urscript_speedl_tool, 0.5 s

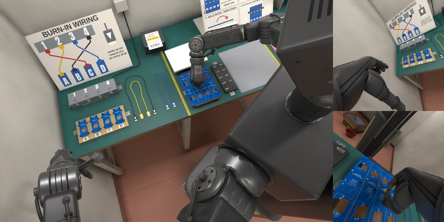R 74 887 536, -10 99 -6, 9 -5 -100, 0, tips 14 31 90, 16 46 91, 5 37 54, -8 35 48, -18 35 44. L -305 581 105, 0 100 0, 76 0 -65, 81, tips 13 10 103, 18 -89 104, 3 -90 105, -11 -90 102, -24 -88 86. Base. Camera 1738, -8 91 41, 100 9 0

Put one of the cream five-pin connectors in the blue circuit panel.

speedl(in_tool([-0.008, -0.007, 0.036, -0.07, -0.05, -0.19]), a=5) # right
rq_move(255) # right
set_thumb([0.000, 0.000, 0.000]) # right
set_index([0.000, 0.000, 0.000]) # right
set_middle([0.000, 0.000, 0.000]) # right
set_ring([0.000, 0.000, 0.000]) # right
set_little([0.000, 0.000, 0.000]) # right
speedl(in_tool([-0.001, 0.000, 0.000, 0.00, 0.00, 0.00]), a=5) # left
rq_move(0) # left
set_thumb([0.000, 0.000, 0.000]) # left
set_index([0.000, 0.000, 0.000]) # left
set_middle([0.000, 0.000, 0.000]) # left
set_ring([0.000, 0.000, 0.000]) # left
set_little([0.000, 0.000, 0.000]) # left
set_base([0.000, 0.000, 0.000])
